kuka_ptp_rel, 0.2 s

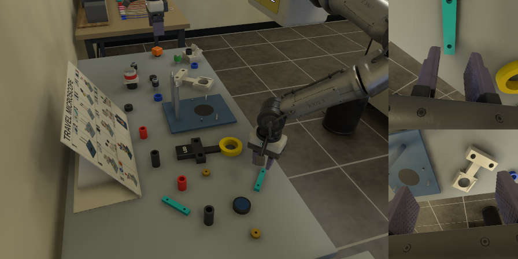R joints 80 29 -80 106 83 -97 76, 489 -83 296, 0 0 -100, 0 -100 0, 94. L joints 37 88 -83 116 64 -51 78, 282 481 65, 0 0 -100, 65 -76 0, 32. Torso joints 389. Base. Camera 645 1016 694, -21 -74 -64, -96 27 -1

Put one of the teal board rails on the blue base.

L: PTP_REL {A1 -1.07, A2 -1.19, A3 -0.43, A4 -2.74, A5 0.06, A6 1.82, A7 5.00}
